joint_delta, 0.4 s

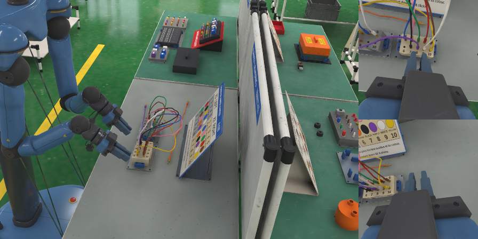R joints -2 -15 139 -2 -69 2, 486 -207 148, 82 0 -58, 0 -100 -1, 15. L joints -49 5 125 -31 -98 32, 451 -35 147, 68 1 -73, -3 -100 -4, 13. Torso joints 626. Base. Camera 775 -1436 1189, -6 83 -56, 99 11 6

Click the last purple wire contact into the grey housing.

R499500500499500501500 L540542585502381259503 B500500500
